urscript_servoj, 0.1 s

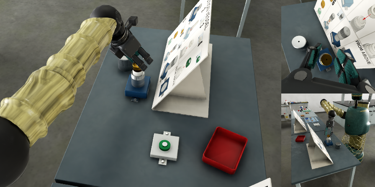R joints 122 10 69 83 101 57 45, 860 194 139, 46 24 -85, 47 -88 0, 50. Torso joints 402. Base. Camera 692 -586 794, 15 68 -72, 98 -22 0
servoj([2.1210, 0.1764, 1.2076, 1.4457, 1.7634, 0.9973, 0.7779])
rq_move(141)
set_torso([0.402])
set_base([0.000, 0.000, 0.0000])

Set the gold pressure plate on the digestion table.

servoj([2.1204, 0.1752, 1.2077, 1.4444, 1.7639, 0.9977, 0.7775])
rq_move(157)
set_base([0.000, 0.000, -0.0001])
